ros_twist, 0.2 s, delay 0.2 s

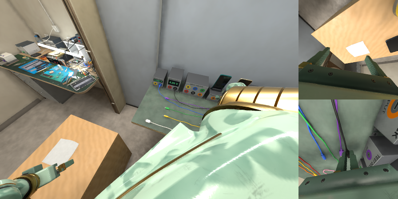R 31 -769 48, -28 -29 -92, 70 -72 1, 11. L 373 239 144, 40 -9 -91, 19 98 -1, 110. Base. Head -40 51. Camera 96 -49 660, 48 -40 -78, -64 -77 0

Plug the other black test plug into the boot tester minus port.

right_twist: {linear: {x: 0.095, y: 0.067, z: 0.113}, angular: {x: -0.01, y: 0.01, z: 0.64}}
right_gripper: {position: 0.000}
left_twist: {linear: {x: 0.000, y: 0.000, z: 0.000}, angular: {x: 0.00, y: 0.00, z: 0.00}}
left_gripper: {position: 0.110}
cmd_vel: {linear: {x: 0.000, y: 0.000}, angular: {z: 0.00}}
head: {pan: 0.00, tilt: 0.00}
